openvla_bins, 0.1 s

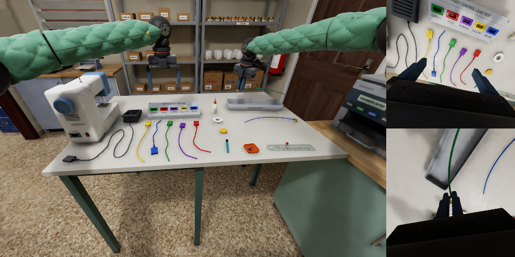R 271 -235 882, -6 77 63, 69 49 -54, 8. L -126 -196 687, 0 84 54, 99 -9 14, 110. Camera 1255, 0 -84 -55

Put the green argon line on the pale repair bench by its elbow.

128 137 114 128 128 128 0 128 128 127 128 128 128 255
